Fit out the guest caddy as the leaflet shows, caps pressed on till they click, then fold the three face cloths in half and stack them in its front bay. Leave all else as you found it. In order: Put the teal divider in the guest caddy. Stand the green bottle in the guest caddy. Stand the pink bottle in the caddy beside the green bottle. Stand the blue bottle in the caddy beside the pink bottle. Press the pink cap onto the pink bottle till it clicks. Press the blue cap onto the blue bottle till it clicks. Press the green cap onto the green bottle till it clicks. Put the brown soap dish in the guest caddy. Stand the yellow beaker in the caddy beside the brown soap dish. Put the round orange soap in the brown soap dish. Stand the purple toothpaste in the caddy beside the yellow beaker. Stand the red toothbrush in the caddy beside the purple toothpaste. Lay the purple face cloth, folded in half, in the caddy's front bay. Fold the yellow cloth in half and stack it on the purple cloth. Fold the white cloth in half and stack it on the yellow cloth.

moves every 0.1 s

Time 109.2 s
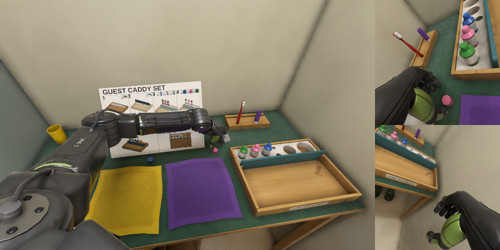C542 R629605260501600497528503596042t515518624i521575625m504575625r488576622l472578609e610600179 L534641371500600500427500432042t515482624i521425625m504425625r488425622l472422610e442581335 E530542

L499502499t500497500r500503500l500503500e501498501
L499505498t501493499i500503500m500502500
L498508497t500498500i500501500m500501500r500502500
L499510497t500494499i500503500m500502500
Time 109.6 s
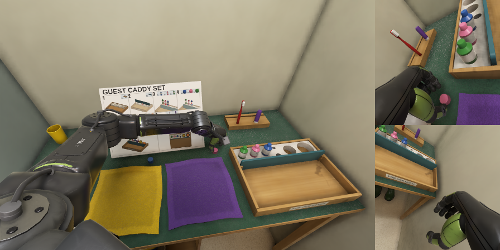C542 R629605260501600497528503596042t515518624i521575625m504575625r488576622l472578609e610600179 L533643371500600500427500432036t515477624i521426625m504426625r488427622l472425610e442581335 E530542

L499510498t499500500i500500501
L499510499t500495500i500503500m500502500
L498510500t500503501i500501500
L499508500
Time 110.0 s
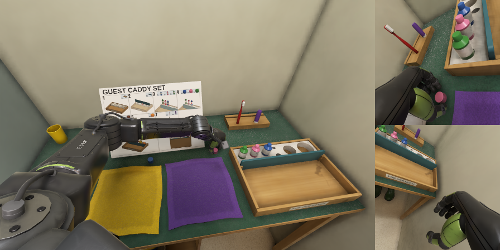C542 R629605260501600497528503596042t515518624i521575625m504575625r488576622l472578609e610600179 L533648370500600500427500432033t515476624i521428625m504428625r488427622l472425610e442583334 E530542

hold
hold
hold
Lt500494500i500505500m500505500r500505500l500504500
hold
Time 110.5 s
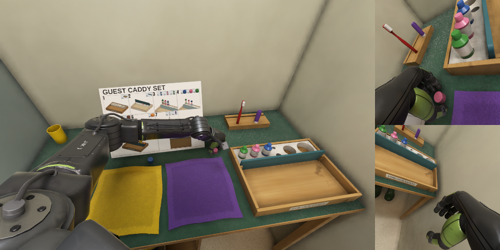C542 R629605260501600497528503596042t515518624i521575625m504575625r488576622l472578609e610600179 L533649370500600500427500432034t515477625i521429625m504429625r488428622l472426610e443584334 E530542

Li500505500m500505500r500505500l501505500
Lt500495500i500505500m500505500r500505500l501505500
Lt500495500i500505500m500505500r500505500l500506500
Li500505500m500505500r500505500l500505500
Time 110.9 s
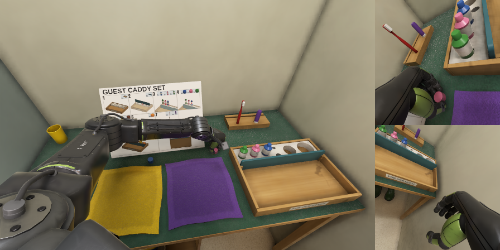C542 R629605260501600497528503596042t515518624i521575625m504575625r488576622l472578609e610600179 L533649370500600500427500432019t515470625i521436625m504436625r488436622l472433610e443584334 E530542

Lt500500499i500505500m500501500r500505500l500506500
Lt500495498i500502499r500505500l500505500
Lt501488497i500504499m500502499
Lt501483495i500505497m500504498
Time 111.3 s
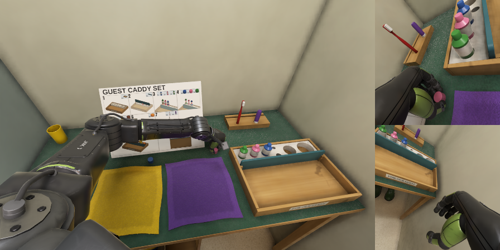C542 R629605260501600497528503596042t515518624i521575625m504575625r488576622l472578609e610600179 L533649371500600500427500432017t515468624i521437626m504436626r488441622l472439610e443584334 E530542

Lt501488497i499505498
Li499507498m500505498r500501500l500501500
hold
hold
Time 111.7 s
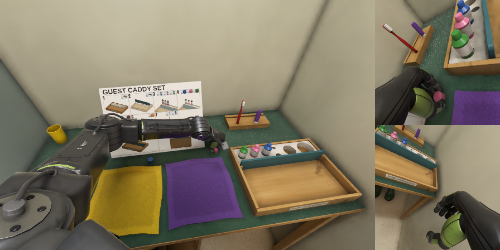C542 R629605260501600497528503596042t515518624i521575625m504575625r488576622l472578609e610600179 L533649371500600500427500432016t515468624i521437625m503436625r488442622l472440610e443584334 E530542

hold
L499495499
L499489499
L499479500
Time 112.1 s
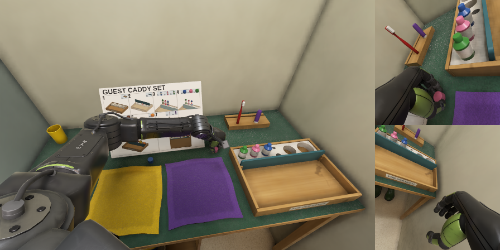C542 R629605260501600497528503596042t515518624i521575625m504575625r488576622l472578609e610600179 L533646370500600500427500432016t515468624i521437625m503436625r488442622l472440610e442583334 E530542

L499471500
L499468499
L500467499
L500467499e500483505
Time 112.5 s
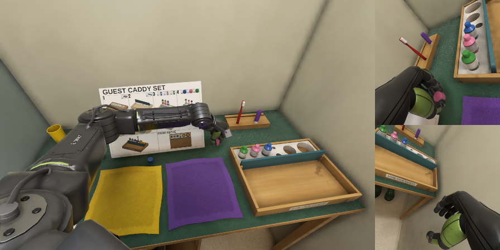C542 R629605260501600497528503596042t515518624i521575625m504575625r488576622l472578609e610600179 L534632371500600501427501432016t515468624i521437625m503436625r488442622l472440610e441578335 E530542

L502467499
L507471497499499500500
L513476495499496500500
L517483494500492500500
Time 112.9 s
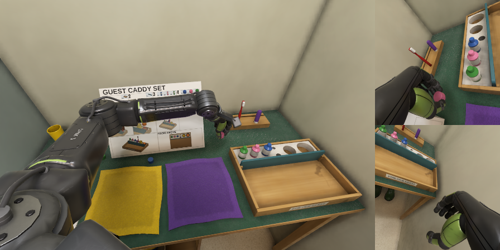C542 R629605260501600497528503596042t515518624i521575625m504575625r488576622l472578609e610600179 L538621369500600500430500429016t515468624i521437625m503436625r488442622l472440610e443573337 E530542

L521489494500489500500
L524494493500488500500
L527496492500488500500
L528498491500488500500
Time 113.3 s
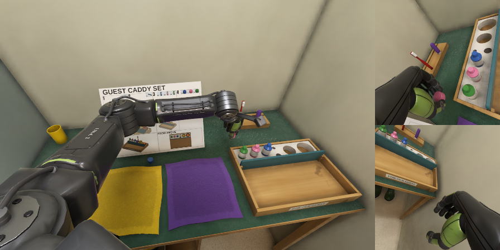C542 R629605260501600497528503596042t515518624i521575625m504575625r488576622l472578609e610600179 L549619366500600499443500418016t515468624i521437625m503436625r488442622l472440610e455573338 E530542

L528498491500488500500
L527498491501488500500t499490497m501506498
L527498492501488500500e538496495
L527498492500488500500
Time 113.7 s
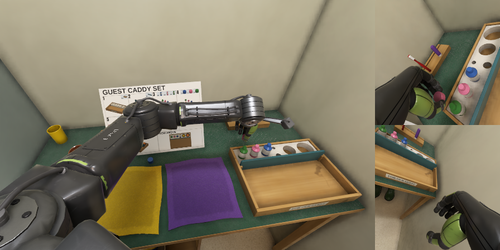C542 R628605260501600497528503596042t515518624i521575625m504575625r488576622l472578609e610600179 L561619363500600500459500409016t515468624i521438625m504436625r488442622l472440610e471573337 E530542

L527497492500488500500
L525498492500489500500
L521500493500490500500t501488497
L513504495500493500500
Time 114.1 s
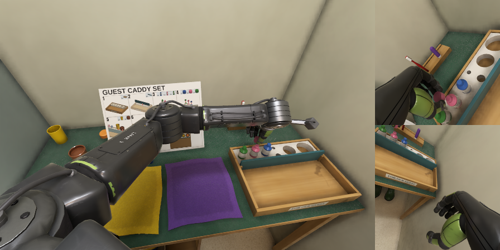C542 R628605260501600497528503596042t515518624i521575625m504575625r488576622l472578609e609600179 L571619360500600499474499403016t514468624i521438625m504436625r488442622l472440610e485573332 E530542

L506508497i500507498
L501510499
L499509500t501487496
hold
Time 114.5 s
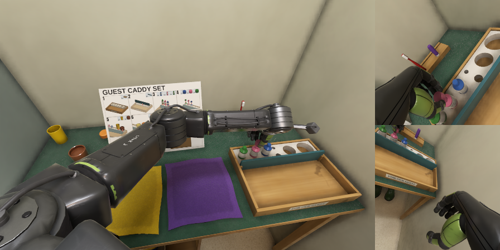C542 R628605260501600497528503596042t515518624i521575625m504575625r488576622l472578609e610600179 L572623360500600500475499403016t514468624i521438625m504436625r488442622l472440610e488574331 E530542

hold
Lt502486496i499508498m500507498
hold
Li499508497m500507497
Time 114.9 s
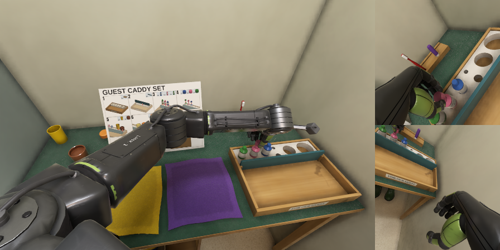C542 R628605260501600497528503596042t515518624i521575625m504575625r488576622l472578609e610600179 L572623360500600500475500403016t515468624i521438626m504436626r488442622l472440610e488575331 E530542

Lt501485495
hold
L499499499501500500500
L499500499502500501500
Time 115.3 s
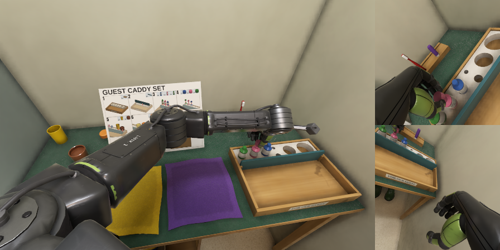C542 R628605260501600497528503596042t515518624i521575625m504575625r488576622l472578609e610600179 L573623360500600501475501403016t515468624i521438625m504436625r488442622l472440610e488575330 E530542

hold
L498499499501500501500
L498499499502500501500
L499499499502500501500
